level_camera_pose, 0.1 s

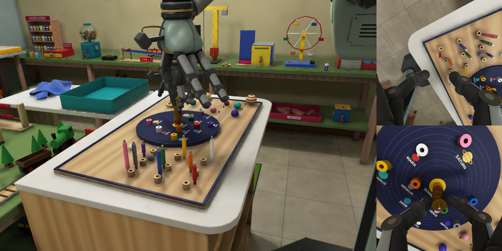R -50 339 960, -3 100 5, -43 -6 90, 20, tips 0 -20 145, 23 102 129, 0 17 147, -23 102 129. L -21 180 585, 0 100 1, -65 0 76, 30, tips 0 25 145, 23 -101 131, 0 -23 147, -23 -101 131. Base. Camera 435, -1 40 92, 100 3 0
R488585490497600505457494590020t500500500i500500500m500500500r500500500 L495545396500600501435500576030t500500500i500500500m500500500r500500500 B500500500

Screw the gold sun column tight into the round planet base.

R487585490500600506504494600004t500509496i500497503m500486494r500497503 L495545396500600501435500576031i500498498r500498498
